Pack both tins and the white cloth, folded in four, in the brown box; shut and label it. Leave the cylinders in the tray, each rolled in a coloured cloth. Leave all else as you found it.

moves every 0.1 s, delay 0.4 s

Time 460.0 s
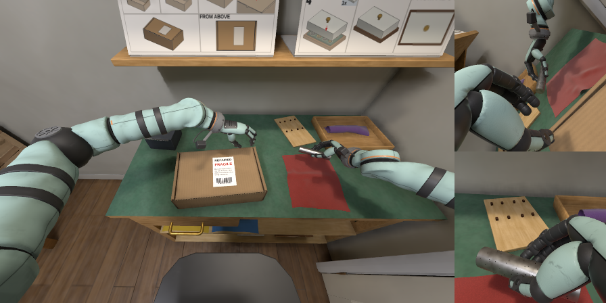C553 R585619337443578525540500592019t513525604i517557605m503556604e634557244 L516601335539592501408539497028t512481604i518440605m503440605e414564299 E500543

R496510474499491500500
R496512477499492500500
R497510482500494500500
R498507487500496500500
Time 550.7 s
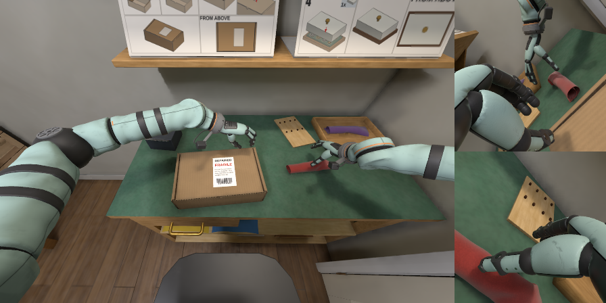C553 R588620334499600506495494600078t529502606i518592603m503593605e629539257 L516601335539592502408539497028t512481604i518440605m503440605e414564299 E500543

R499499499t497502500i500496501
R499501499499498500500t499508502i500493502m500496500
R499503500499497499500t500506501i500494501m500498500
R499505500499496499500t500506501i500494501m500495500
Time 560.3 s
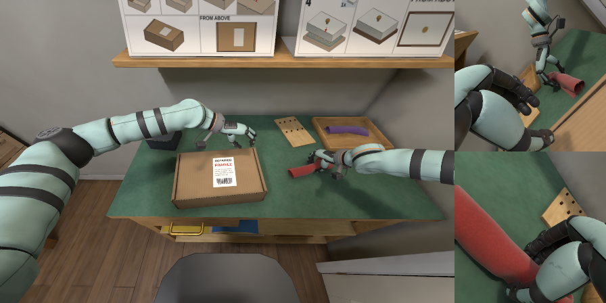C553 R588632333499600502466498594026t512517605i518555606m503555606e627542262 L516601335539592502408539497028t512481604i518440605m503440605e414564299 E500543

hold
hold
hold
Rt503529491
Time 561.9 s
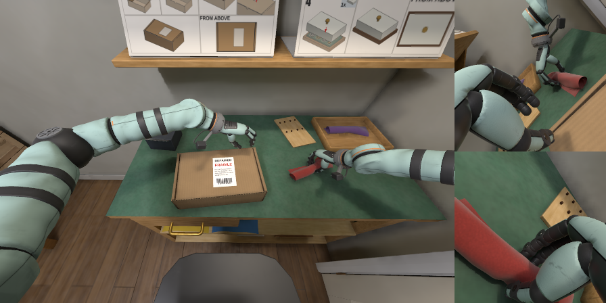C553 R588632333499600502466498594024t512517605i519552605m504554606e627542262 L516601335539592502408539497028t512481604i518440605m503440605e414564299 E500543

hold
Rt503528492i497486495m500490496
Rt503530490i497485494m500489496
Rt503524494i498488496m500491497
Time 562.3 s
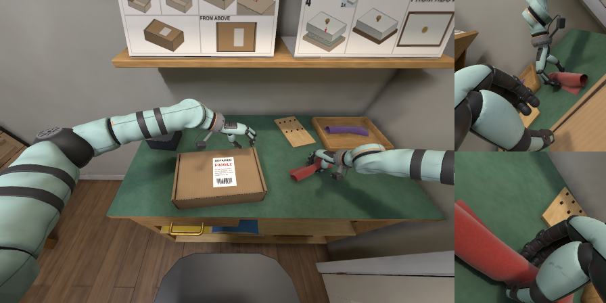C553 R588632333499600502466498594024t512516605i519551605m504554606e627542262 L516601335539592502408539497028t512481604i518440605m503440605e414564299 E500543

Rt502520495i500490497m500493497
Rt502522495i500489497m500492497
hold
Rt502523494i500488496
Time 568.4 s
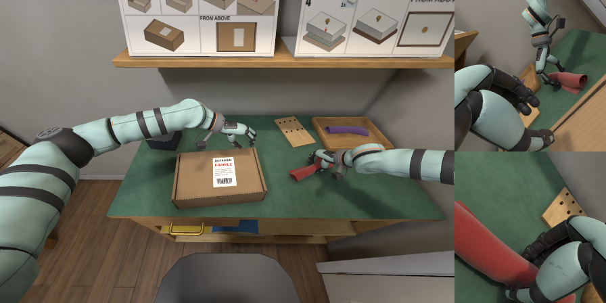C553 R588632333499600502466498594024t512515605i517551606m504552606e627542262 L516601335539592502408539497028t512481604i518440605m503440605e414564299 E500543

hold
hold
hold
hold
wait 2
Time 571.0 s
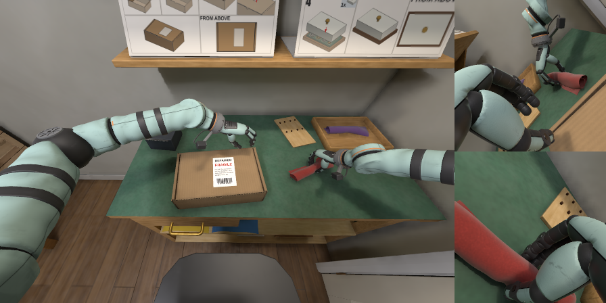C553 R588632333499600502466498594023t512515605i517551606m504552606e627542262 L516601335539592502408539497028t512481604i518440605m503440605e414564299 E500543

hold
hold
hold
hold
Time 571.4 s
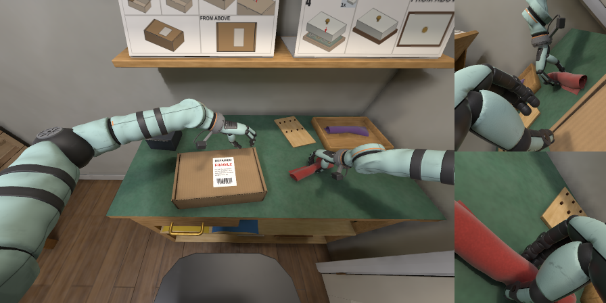C553 R588632333499600502466498594023t512515605i517551606m504552606e627542262 L516601335539592502408539497028t512481604i518440605m503440605e414564299 E500543

hold
hold
hold
hold
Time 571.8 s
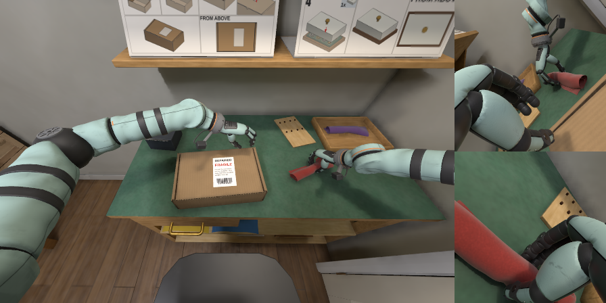C553 R588632333499600502466498594023t512515605i517551606m504552606e627542262 L516601335539592502408539497028t512481604i518440605m503440605e414564299 E500543

hold
hold
hold
hold
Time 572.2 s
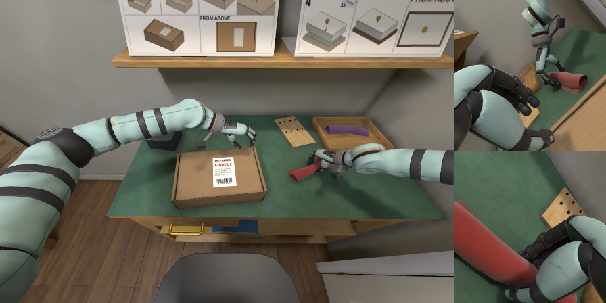C553 R588632333499600502466498594023t512515605i517551606m504552606e627542262 L516601335539592502408539497028t512481604i518440605m503440605e414564299 E500543

hold
hold
hold
hold
hold
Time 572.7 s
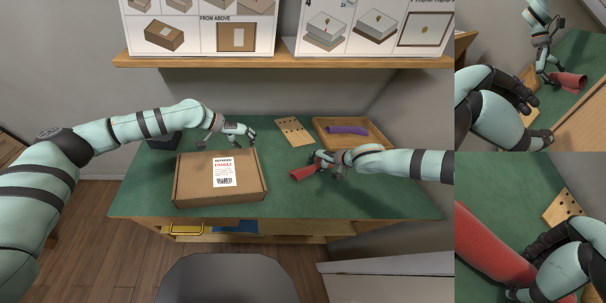C553 R588632333499600502466498594023t513515605i517551606m504552605e627542262 L516601335539592502408539497028t512481604i518440605m503440605e414564299 E500543

hold
hold
hold
hold
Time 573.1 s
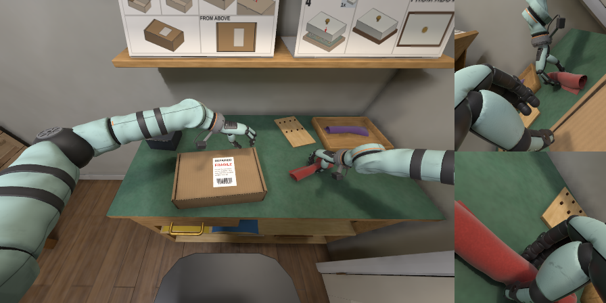C553 R588632333499600502466498594023t512515605i517551606m504552605e627542262 L516601335539592502408539497028t512481604i518440605m503440605e414564299 E500543

hold
R499497500t503536488i500481492m500489496
R499494500500501500500t503537486i499480491m500488495
R500491500500502500500t503538486
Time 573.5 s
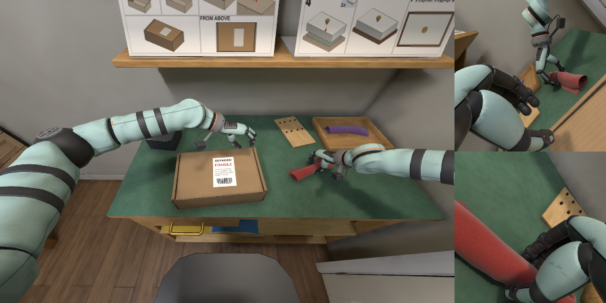C552 R588632333499600502466498594023t513515605i517551606m504552605e627542262 L516601335539592502408539497028t512481604i518440605m503440605e414564299 E500543

R500489500500503500500t505539485i492483492m500487494
R501488501501504500500t507541486
R501488501501504500500m501487495
R501489500501504500500
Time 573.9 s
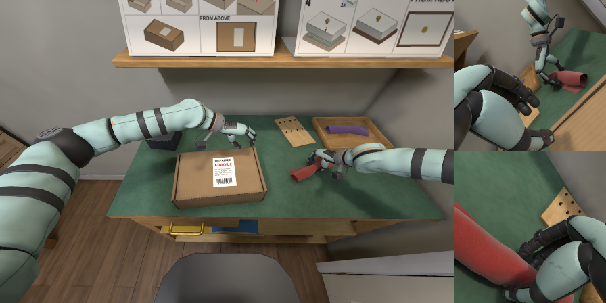C553 R588631333500600502467498594023t510514605i524546605m503552606e627541261 L516601335539592501408539497028t512481604i518440605m503440605e414564299 E500543

R502489501502504500500i494488495m501489496
R503489500502504500500t506522490m500490496
R503490500501504501500i495488494
R501492500501503500500t507522490i497485493m501488495
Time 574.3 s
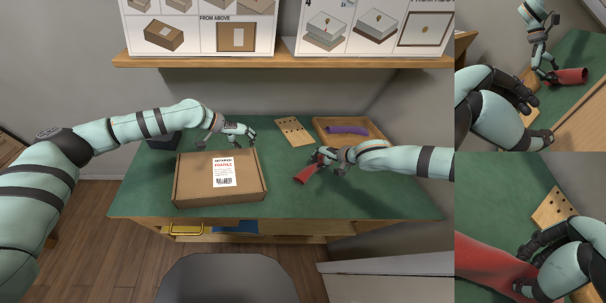C553 R589627334499600502472497596002t510530603i522542603m503548605e628540259 L516601335539592502408539497028t512481604i518440605m503440605e414564299 E500543

R500494500501502500500i498484492
R500496500i498483491m502487494
Rt508524489
Ri498483491
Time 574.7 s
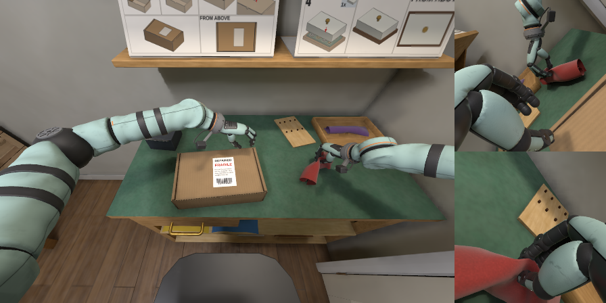C553 R591623335499600505478495597000t508534602i518543604m502547606e629539258 L516601335539592502408539497028t512481604i518440605m503440605e414564299 E500543

hold
Rm502486493
hold
Ri497483491
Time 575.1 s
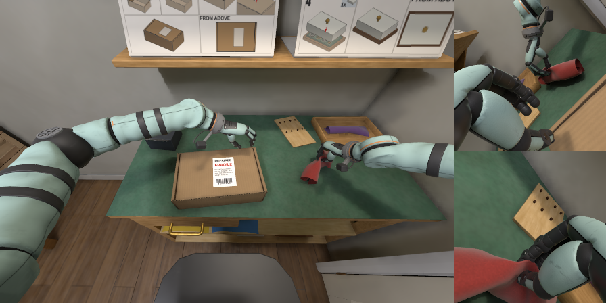C553 R591622335499600505479495598000t508534602i518542604m503547606e629539257 L516601335539592502408539497028t512481604i518440605m503440605e414564299 E500543

hold
hold
Rt508525488
hold
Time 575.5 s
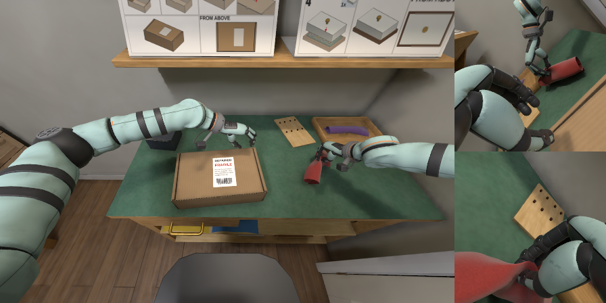C553 R591622335499600505479495598000t508534603i518540604m509547607e629539257 L516601335539592502408539497028t512481604i518440605m503440605e414564299 E500543

hold
hold
hold
Ri498485492
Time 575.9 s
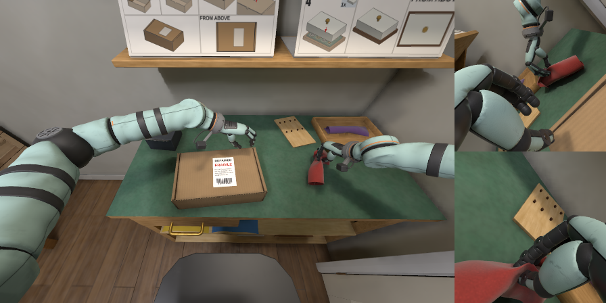C553 R591622335499600505479495598000t507534603i518540604m508547606e629539257 L516601335539592502408539497028t512481604i518440605m503440605e414564299 E500543

hold
hold
hold
hold
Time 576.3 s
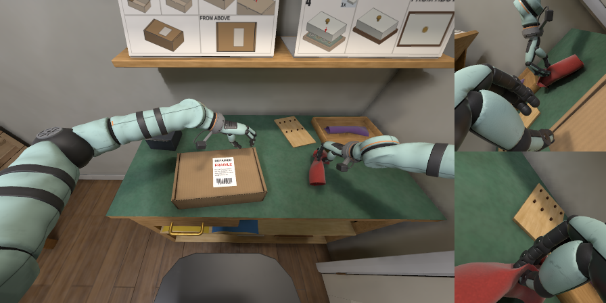C553 R591622335499600505479495598000t507534603i518539604m508547606e629539257 L516601335539592502408539497028t512481604i518440605m503440605e414564299 E500543

hold
R499499498
R499501498
R499503499
R499505499
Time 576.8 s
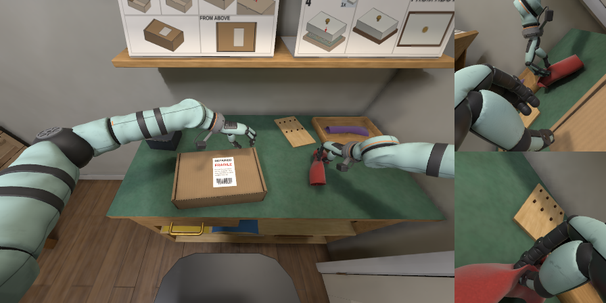C553 R591622335499600505479495598000t506534603i517539604m508546606e629539257 L516601335539592502408539497028t512481604i518440605m503440605e414564299 E500543

R499505499
R498504499
R498503499
R499502499
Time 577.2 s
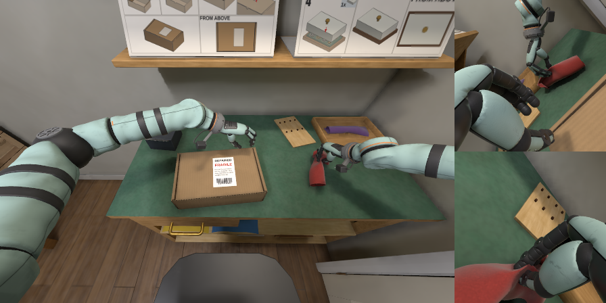C553 R591624335499600505479495598000t506534603i517539604m508546606e629540258 L516601335539592502408539497028t512481604i518440605m503440605e414564299 E500543

hold
hold
hold
R499497499500503500500
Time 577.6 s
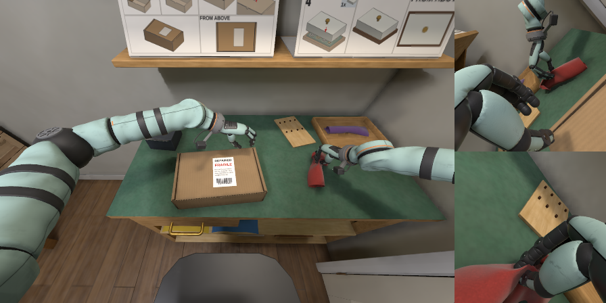C553 R591627335499600505479495598000t506534602i517539604m508546606e629541259 L516601335539592502408539497028t512481604i518440605m503440605e414564299 E500543

R499495499500506500500
R499493499500508500500i498485492
R499492499500510500500
R499494499500511499500
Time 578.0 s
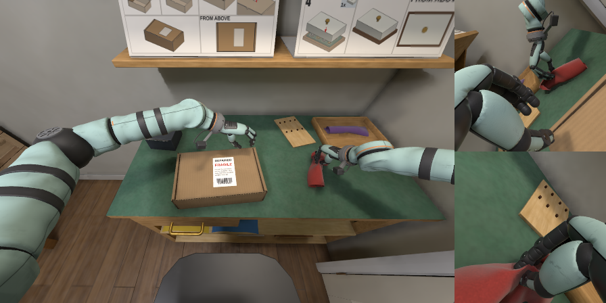C553 R591626335499600505481495598000t506534602i517539604m508546606e629541259 L516601335539592502408539497028t512481604i518440605m503440605e414564299 E500543

R499496499500511499500
R499497498500511500500e498500506
R498497499500511500500
R498498499500511500500
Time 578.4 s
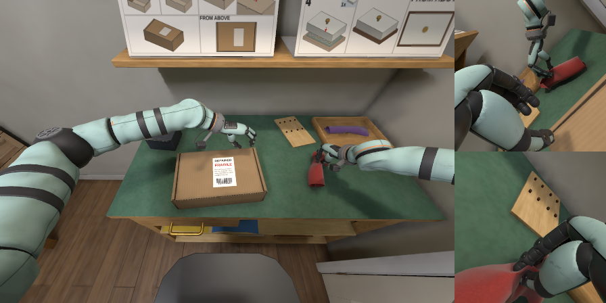C553 R591625335500600505495495600000t506534602i518538604m508546606e629542258 L516601335539592502408539497028t512481604i518440605m503440605e414564299 E500543

R499498498500511500500
R499498498500511499500t510524488
R499497499501510499500
R499498499501510500500
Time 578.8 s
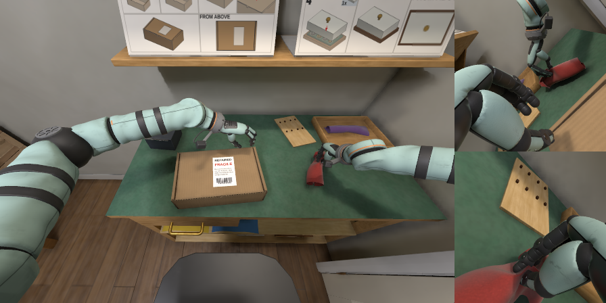C553 R591624335500600505512495599000t506534602i518538604m508546606e628541260 L516601335539592501408539497028t512481604i518440605m503440605e414564299 E500543

R498498498500511500500
R498497498500511499500
R499497498500511499500
R499498498500511500500
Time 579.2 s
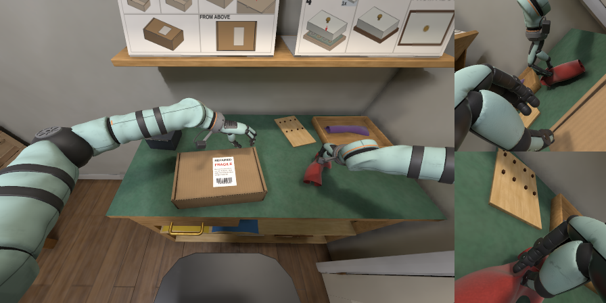C553 R591624334501600505528495596000t505535602i518537603m508546606e627543262 L516601335539592502408539497028t512481604i518440605m503440605e414564299 E500543

R499498497500511500500
R499498496500511500500
R498498496500511500500
R498498496500511499500
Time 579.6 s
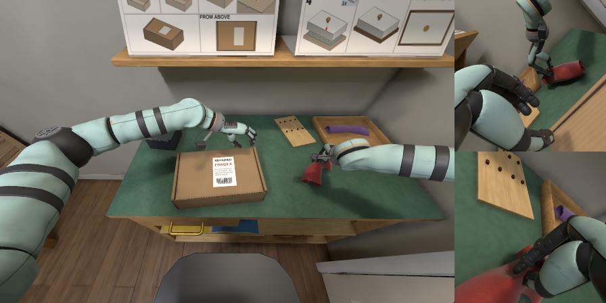C553 R591624334502600505544495590000t505535602i518537603m508546606e626544265 L516601335539592502408539497028t512481604i518440605m503440605e414564299 E500543

R499498496500511499500
R499498496500511500500
R499498496500511500500e494499510
R499498496500510499500
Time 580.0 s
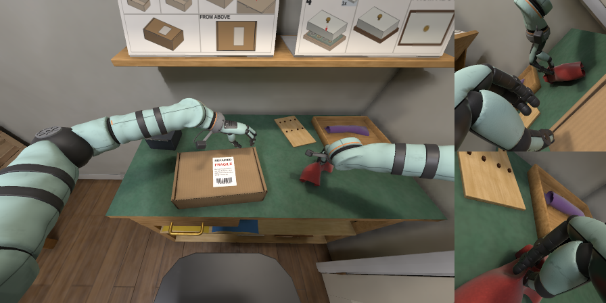C553 R590624333503600504559495581000t505535602i518536603m508546606e625545267 L516601335539592502408539497028t512481604i518440605m503440605e414564299 E500543

R499498495500509499500
R499498493500508500500
R499498492500506500500
R499499491500503500500
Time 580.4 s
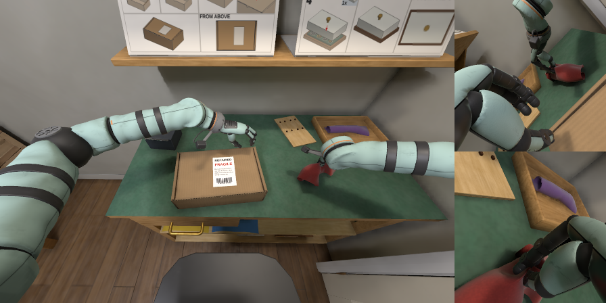C553 R590624331504600504571495570000t505535602i518536603m508546606e623545271 L516600335539592501408539497028t512481604i518440605m503440605e414564299 E500543

R499500490500502500500
R499499490
R499499491500501500500
R499499493500501500500
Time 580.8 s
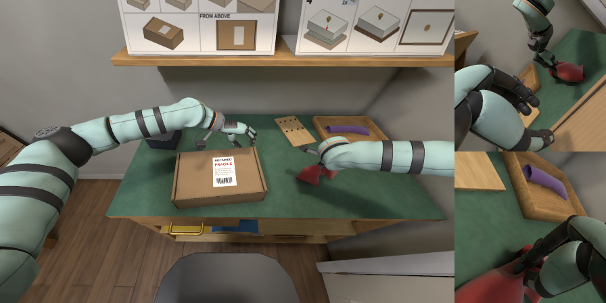C553 R590624328504600503577495563000t505535602i518536603m508546606e622545271 L516600335539592502408539497028t512481604i518440605m503440605e414564299 E500543

R499498495
R499498497
hold
hold
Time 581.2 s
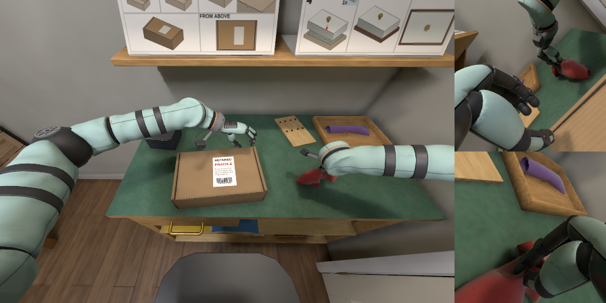C553 R590624325504600503578495562000t505535602i518536603m508546606e623545270 L516600335539592502408539497028t512481604i518440605m503440605e414564299 E500543

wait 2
R499499499
R499500498
R500501497
R500502496
R499502496
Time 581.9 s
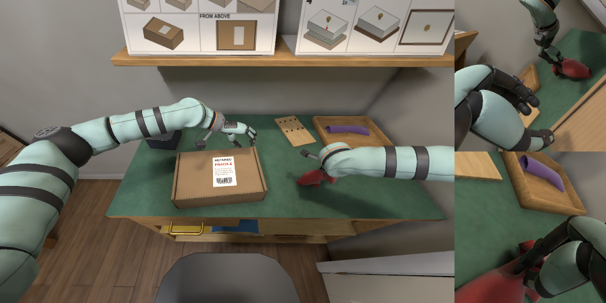C553 R590625324504600503578495562000t505535602i518536603m508546606e623545270 L516600335539592502408539497028t512481604i518440605m503440605e414564299 E500543

R499502496
R499502497
R499501498
R499501498
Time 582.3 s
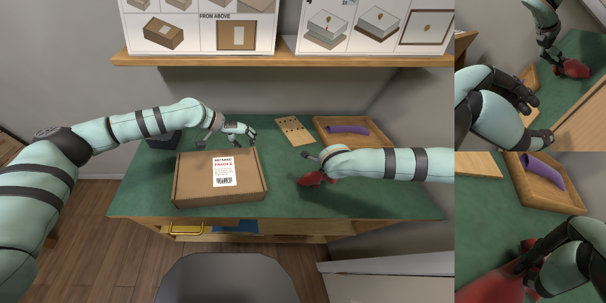C553 R590626323504600503578495562000t505535602i518536603m508546606e623546270 L516600335539592502408539497028t512481604i518440605m503440605e414564299 E500543

hold
hold
hold
R499498499
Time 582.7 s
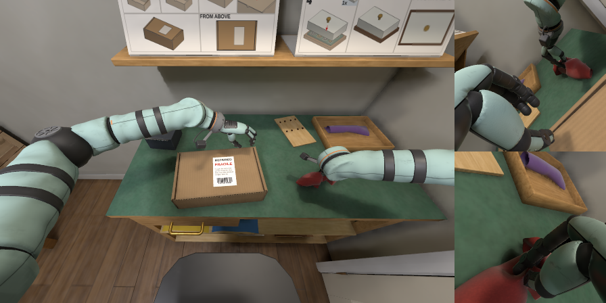C553 R590627323504600504578494562000t504535602i517536603m508546606e623547270 L516600335539592502408539497028t512481604i518440605m503440605e414564299 E500543

hold
hold
hold
hold
R499498499
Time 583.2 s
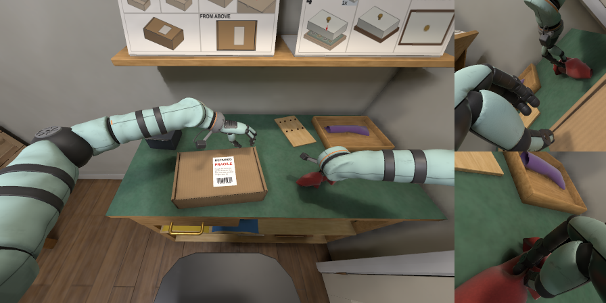C553 R590626322504600503578495562000t504535602i517536603m508546606e623546270 L516600335539592501408539497028t512481604i518440605m503440605e414564299 E500543

hold
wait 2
Rt511523489
Rt510516494i499495497m496490495
Rt509503500i500506501m496498498
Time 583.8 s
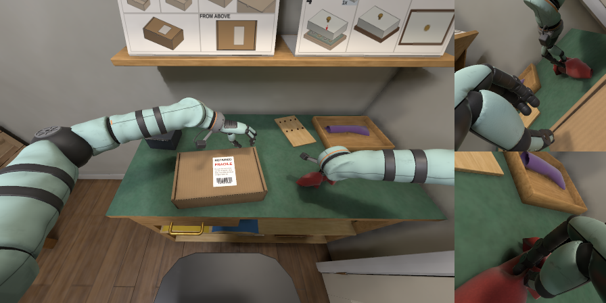C553 R590626322504600503578495562000t504535602i517536603m508546606e623546270 L516600335539592502408539497028t512481604i518440605m503440605e414564299 E500543

Rt509494503i500514503m496504499
Rt510492503i500515503m498505499
Rt510492502i500513501m498504498
Rt506494501i500506500
Ri500501500
Rt502495500i500502500m500503500
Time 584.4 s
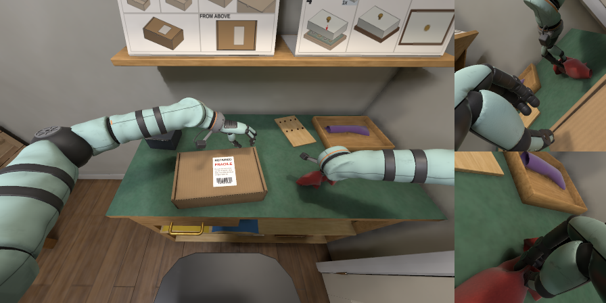C553 R590626322504600503578495562002t508532603i518544605m504549606e623546270 L516600335539592502408539497028t512481604i518440605m503440605e414564299 E500543

Rt501495500m500503501
Rt500495500m500503501
Rt498499500m500501501
Rt498499500i500503500m500503500
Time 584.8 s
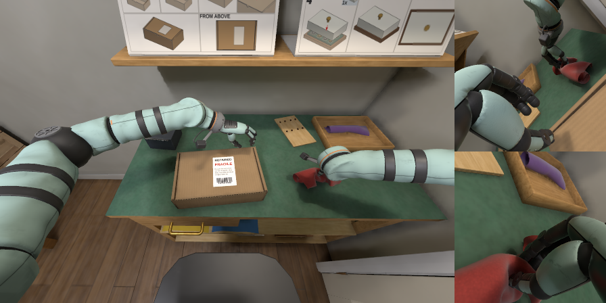C553 R590626322504600503578495562014t515526605i517553605m503552604e623546270 L516600335539592502408539497028t512481604i518440605m503440605e414564299 E500543

R500499499t498499500i500503500
Ri500503500
R500497499t499497500i500504500m501504500
R499496499
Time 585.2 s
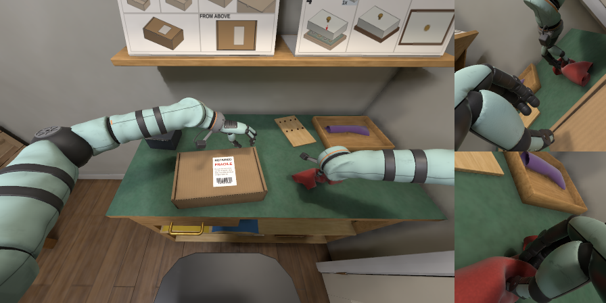C553 R590626322504600503578495562021t515521605i517554605m503555605e623546270 L516600335539592502408539497028t512481604i518440605m503440605e414564299 E500543

R499496499
Rm500501500
hold
hold
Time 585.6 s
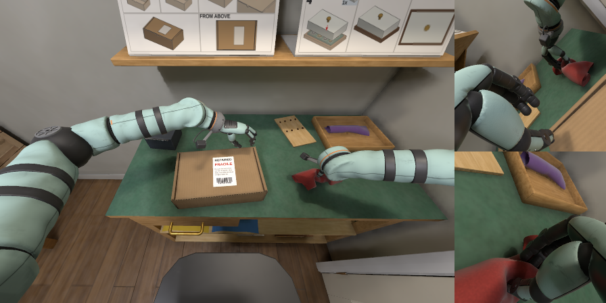C553 R590626322504600503578495562026t513520605i518558605m503559605e623546270 L516600335539592502408539497028t512481604i518440605m503440605e414564299 E500543

R499494499500498500500t500498500i500502500m500502500
R499489499500495500500
R499487499500491500500t500496500i500505500m500504500
R498487498500488500500t500498500i500502500m500502500
